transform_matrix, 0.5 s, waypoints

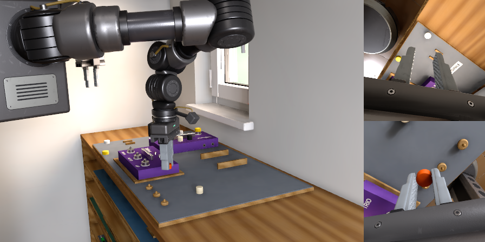R 353 -267 95, 0 0 -100, -82 -58 0, 24. L 451 375 262, 0 0 -100, 99 14 0, 30. Base. Camera -218 -1070 420, 60 77 -21, 78 -62 -4
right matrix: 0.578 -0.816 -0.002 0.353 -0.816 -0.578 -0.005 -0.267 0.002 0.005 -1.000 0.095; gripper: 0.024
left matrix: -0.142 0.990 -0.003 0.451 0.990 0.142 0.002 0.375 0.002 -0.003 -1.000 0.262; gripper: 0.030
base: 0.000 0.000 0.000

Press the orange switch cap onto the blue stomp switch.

right matrix: 0.964 -0.265 -0.007 0.359 -0.265 -0.964 -0.005 -0.132 -0.005 0.007 -1.000 0.094; gripper: 0.001
left matrix: -0.142 0.990 -0.002 0.450 0.990 0.142 0.001 0.375 0.001 -0.002 -1.000 0.263
base: 0.000 0.000 -0.001
